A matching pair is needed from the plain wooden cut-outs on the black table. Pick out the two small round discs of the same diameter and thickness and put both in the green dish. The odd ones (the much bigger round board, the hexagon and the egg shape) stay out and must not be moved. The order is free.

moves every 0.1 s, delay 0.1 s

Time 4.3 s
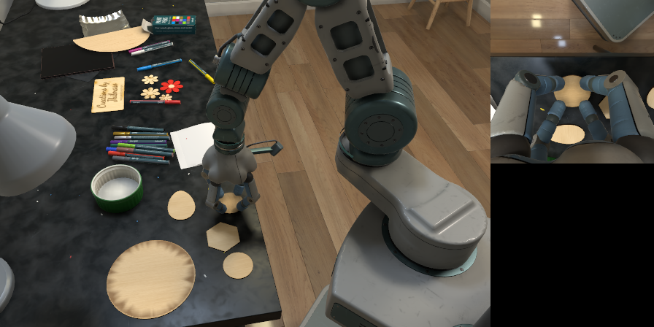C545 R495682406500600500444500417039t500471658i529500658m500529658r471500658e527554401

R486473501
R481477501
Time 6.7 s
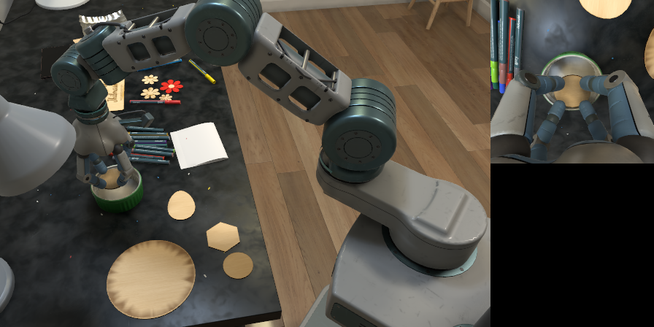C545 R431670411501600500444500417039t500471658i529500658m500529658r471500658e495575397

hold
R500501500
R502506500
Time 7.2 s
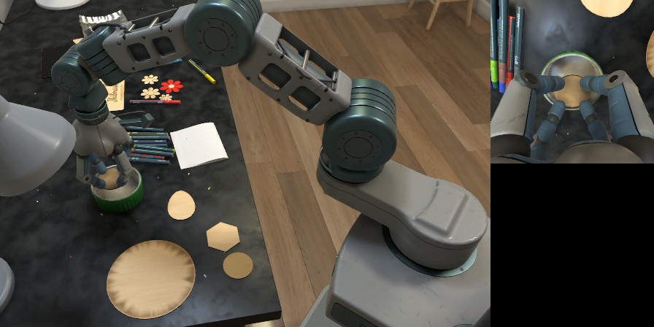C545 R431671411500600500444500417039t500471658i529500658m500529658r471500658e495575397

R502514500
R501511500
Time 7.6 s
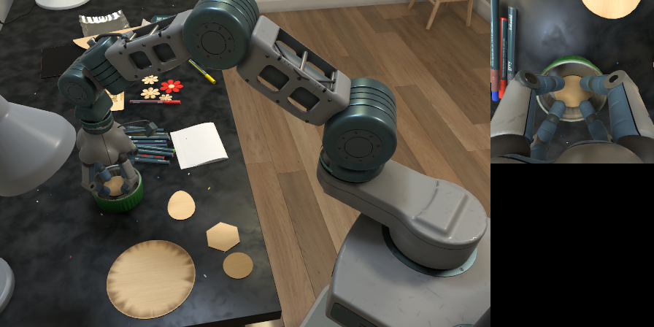C545 R432677411500600500444500417039t500471658i529500658m500529658r471500658e494577398

R500501500
hold
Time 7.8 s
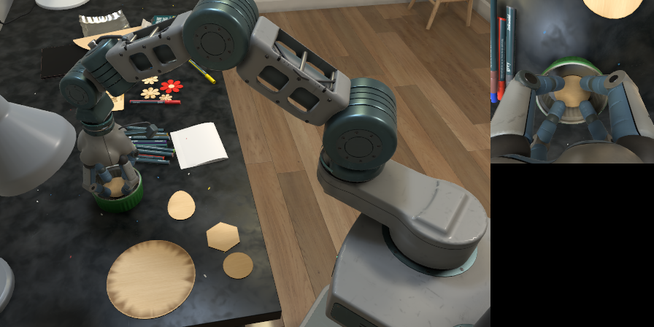C545 R432678411500600500444500417039t500471658i529500658m500529658r471500658e494578398

hold
Rt500515493i478500489m500477489r522500489
Rt500508496i487500494m500487494r513500494
Rt500500499i498500498m500498498r501500498
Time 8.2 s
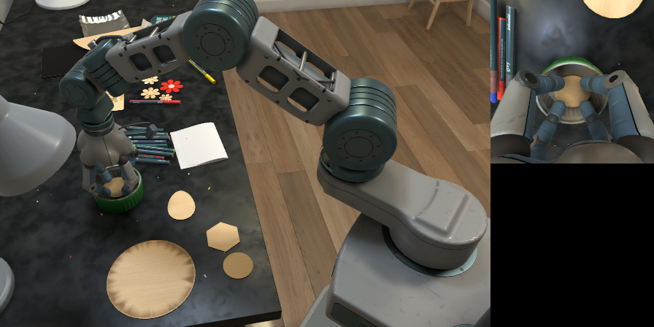C545 R432678411500600500444500417039t500471658i529500658m500529658r471500658e494578398

Rt500497500i503500499m500503499r497500499
hold
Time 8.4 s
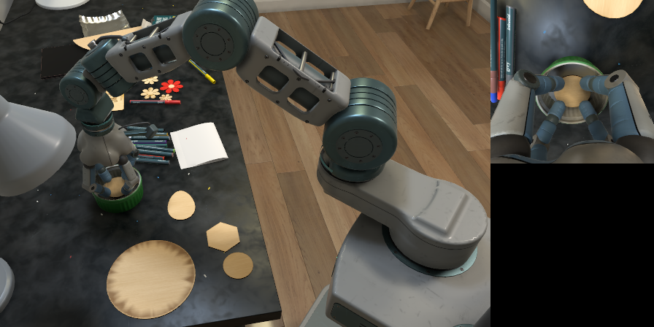C545 R432678411500600500444500417039t500471657i529500657m500529658r471500657e494578398

Ri503500500r497500500
R500497500
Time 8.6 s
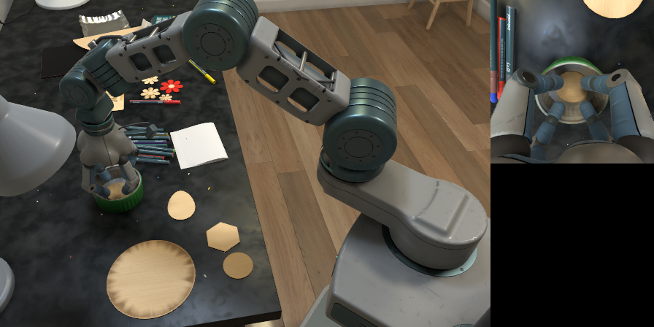C545 R432678411500600500444500417043t500469657i531500657m500531657r469500657e494578398

R500491500
R500485500
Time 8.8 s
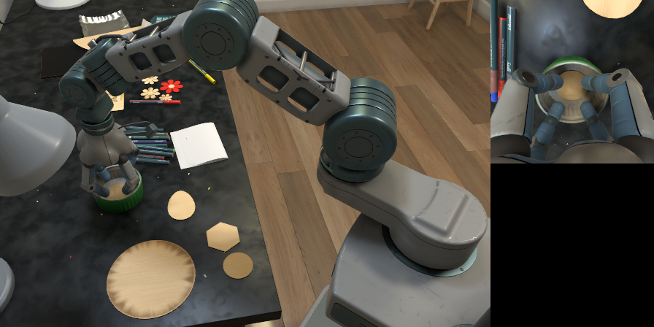C545 R432677411500600500444500417044t500469657i532500657m500532657r468500657e494577398

R500481500
R500483500
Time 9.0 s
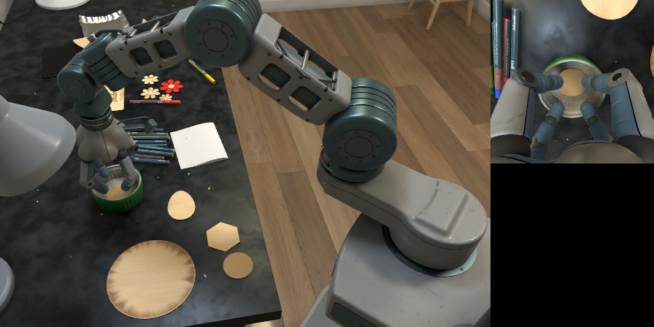C545 R432673411500600500444500417044t500469657i532500657m500532657r468500657e495576398

Rr501500500
hold
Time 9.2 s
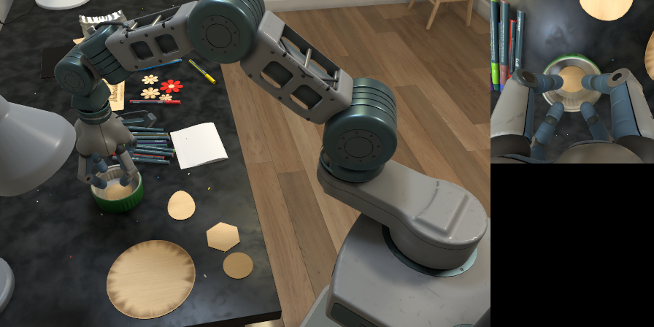C545 R432670411500600500444500417044t500469657i532500657m500532657r468500657e496574397

hold
hold
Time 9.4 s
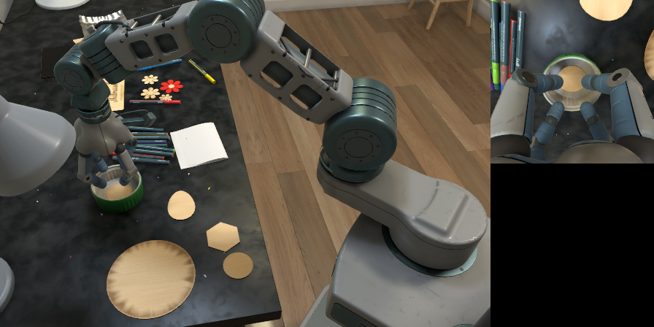C545 R432670411500600500444500417044t500469657i532500657m500532657r469500657e496574397

R510499494t500487500i512500500m500512500r487500500
R520498487500499500500i513500500m500513500
R531496479500498500500m500511500
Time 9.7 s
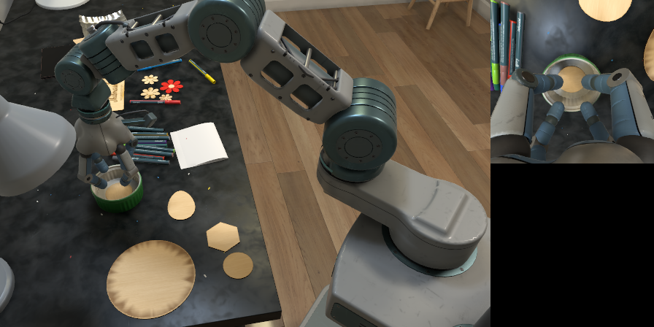C545 R433670411500600500444500417048t500466657i534500657m500533657r467500657e497573397

R539497474i505500500
R543498471500499500500
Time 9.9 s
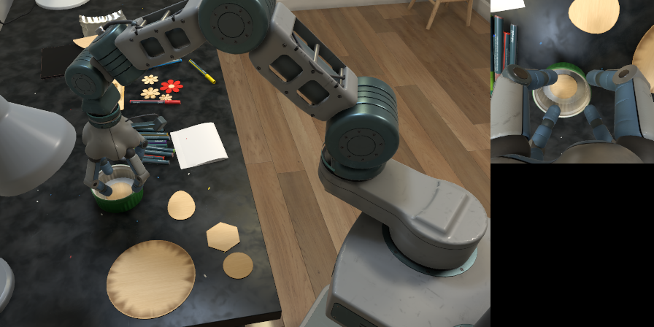C545 R439669406500600500445500417067t500457657i543500657m500543657r458500657e501568395

R544498471500498500500
R544500470
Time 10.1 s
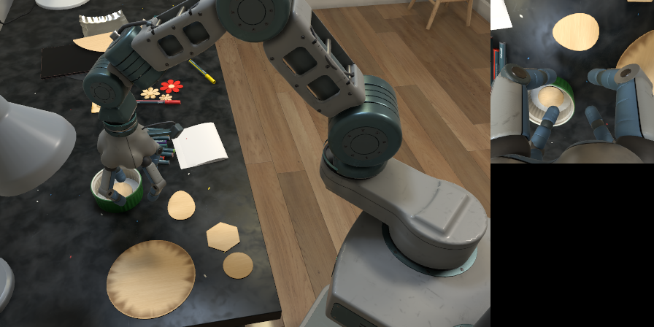C545 R449669400499600500445500416070t500456657i544500657m500544657r456500657e507562393

R544501470499499499500
R544502470499499499500
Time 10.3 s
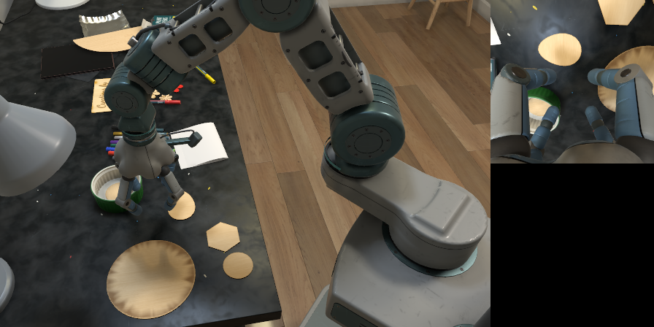C545 R458669394499600501447500415070t500456657i544500657m500544657r456500657e514557390

R544503471500498499500
R544505471500498499500
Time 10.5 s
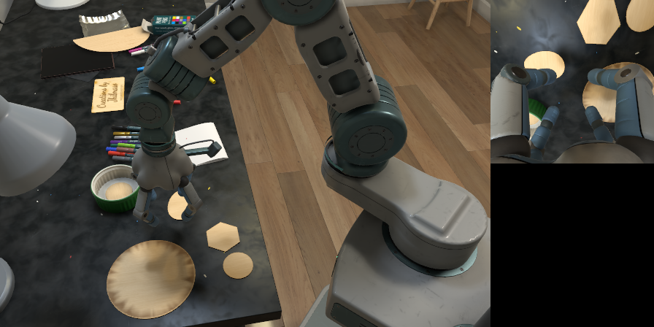C545 R467669388499600500447499415070t500456657i544500657m500544657r456500657e520554388

R544507470
R543509471499499499500e519495494
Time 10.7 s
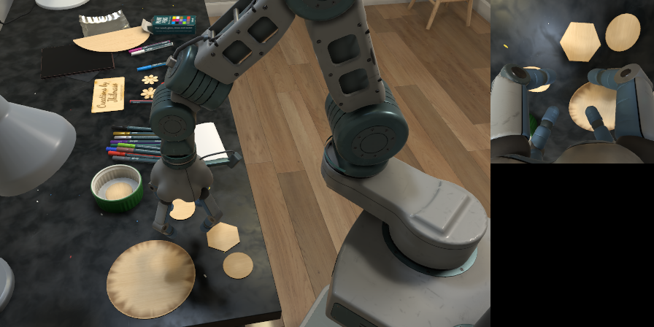C545 R477670382499600501449500414070t500456657i544500657m500544657r456500657e525551386

R542511472500498499500e517499497
R538515476500498499500e510502496
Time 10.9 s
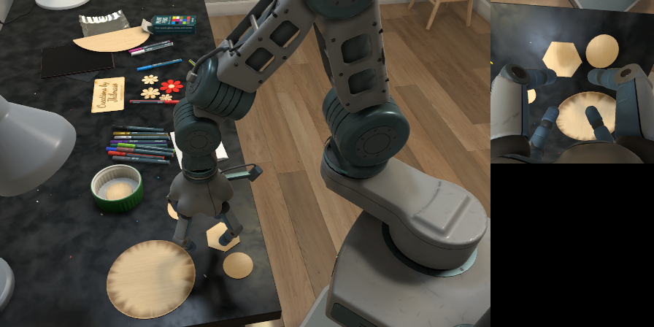C545 R486672375499600500449500414070t500456657i544500657m500544657r456500657e529550384

R531518480e502505493
R519519486499499499500e496506493
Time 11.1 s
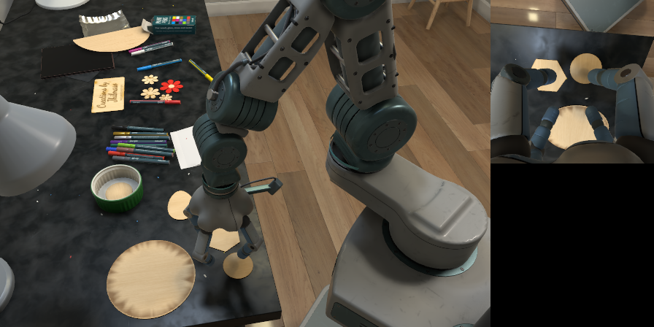C545 R494675370499600501450500413070t500456657i544500657m500544657r456500657e532550383

R509516493e493508495
R504509498e495506498
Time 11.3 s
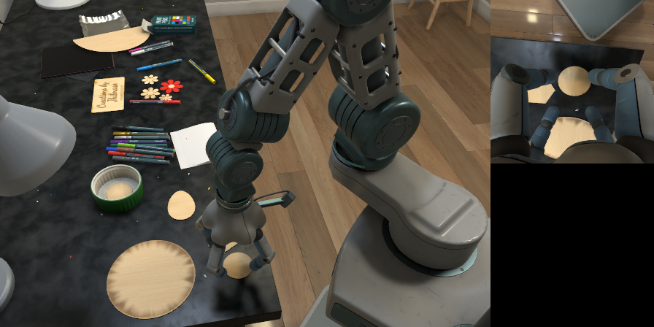C545 R499679367500600501451500413070t500456657i544500657m500544657r456500657e531551381

hold
R500500500
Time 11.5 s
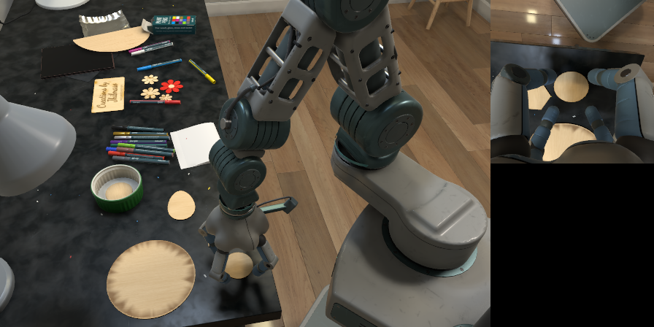C545 R500682366500600500451500413070t500456657i544500657m500544657r456500657e530552381

hold
Rt500505500i495500500m500495500r505500500
R500504501
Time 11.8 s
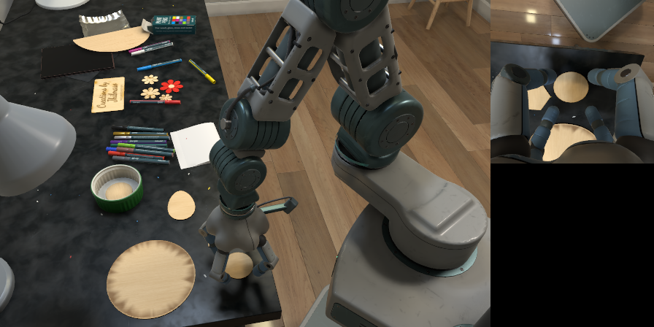C545 R500682366500600500451500413070t500456657i544500657m500544657r456500657e530553381

R500508502t500505500m500495500
R500508501t500505500i495500500m500495500r504500500e497506500
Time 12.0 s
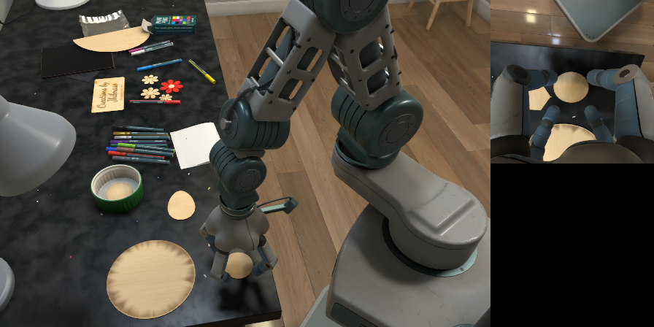C545 R500682366500600500451500413063t500459657i541500657m500541657r459500657e529553381

R500506500t500505500i496500500m500495500r504500500e500506501
R501503500t500505500i496500500m500495500r504500500
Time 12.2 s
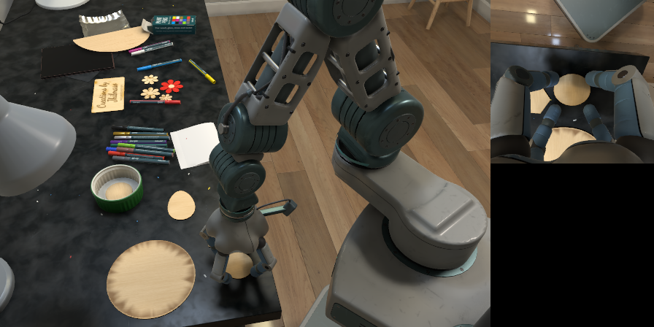C545 R500684367500600500451500413059t500461657i539500657m500539657r461500657e528554380

Rt500505500i496500500m500495500r504500500
Rt500505500i496500500m500495500r504500500
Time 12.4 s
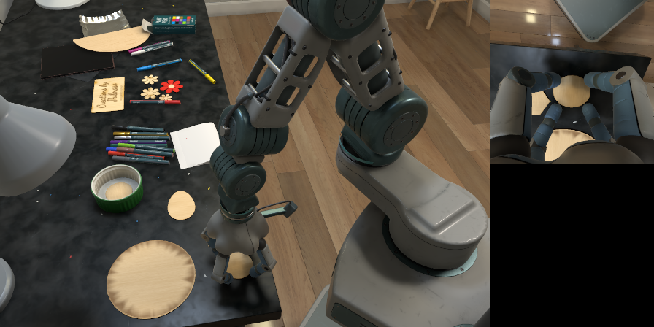C545 R500685367500600500451500413053t500465657i536500657m500536657r463500657e529555380

Rt500505500i496500500m500495500r504500500
Rt500505500i496500500m500495500r504500500
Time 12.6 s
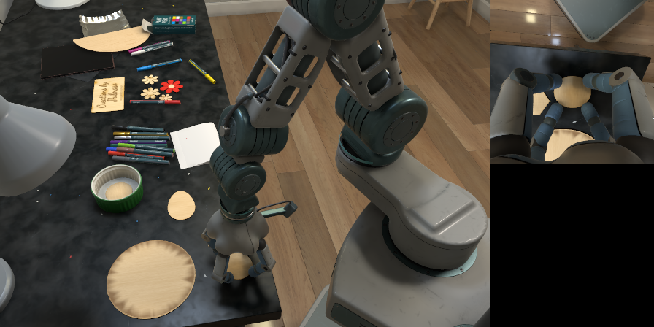C545 R500685367500600500451500413048t500467657i534500657m500534657r465500657e529555381

Rt500505500i496500500m500495500r504500500
Rt500505500i496500500m500495500r504500500
